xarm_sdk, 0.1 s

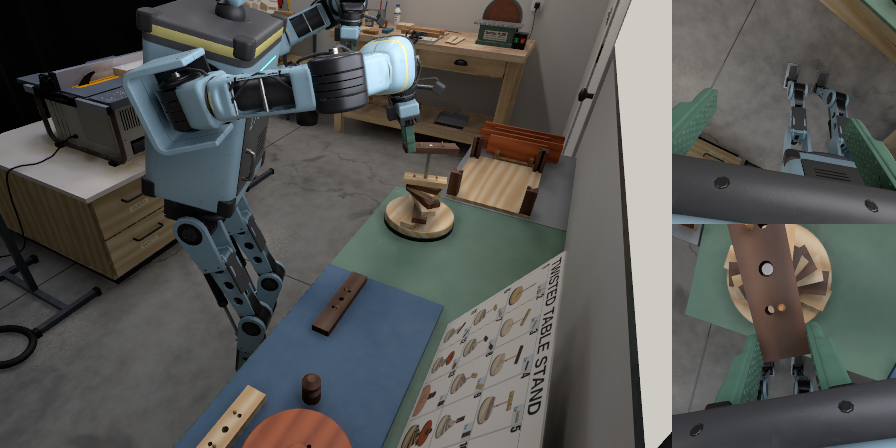R 492 -33 242, 23 1 -97, 21 -98 4, 38. L 305 238 351, 1 0 -100, 0 -100 0, 110. Base. Camera 422 -1058 687, -9 82 -57, 99 13 3
right.set_servo_cartesian([491.7, -32.8, 242.2, 177.7, -13.1, 12.4])
right.set_gripper_position(293)
left.set_servo_cartesian([304.9, 237.6, 351.1, -179.9, -0.4, 0.0])
left.set_gripper_position(850)
base.move(0.0, 0.0, 0.0)

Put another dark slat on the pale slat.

right.set_servo_cartesian([491.5, -33.0, 226.1, 178.3, -14.1, 12.2])
right.set_gripper_position(0)
left.set_servo_cartesian([304.9, 237.3, 351.2, -179.9, -0.4, 0.0])
base.move(-0.1, -0.1, 0.0)
